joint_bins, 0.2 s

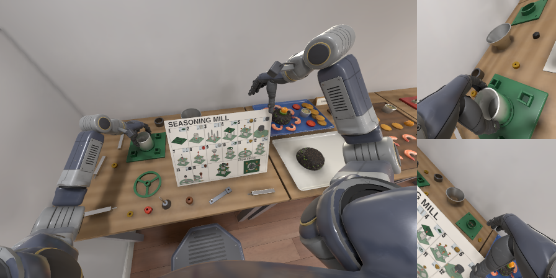R joints 58 77 -49 100 69 -96 15, 504 -278 301, 0 0 -100, 97 25 0, 96, tips 15 -12 123, 21 106 124, 4 106 125, -13 107 122, -28 104 102. L joints 46 49 -55 78 52 -71 -20, 591 240 72, 0 0 -100, -86 50 0, 65, tips 15 -6 124, 24 -86 126, 6 -86 125, -10 -43 55, -22 -42 51. Torso joints 628. Base. Camera 108 -13 622, 61 -10 -79, -17 -99 0

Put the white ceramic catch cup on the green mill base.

128 128 128 128 128 128 128 255 128 128 128 128 128 128 128 128 128 128 128 128 128 128 128 128 127 128 128 128 129 127 135 128 128 128 128 128 128 128 128 128 128 128 128 128 128 128 128 128 128 128
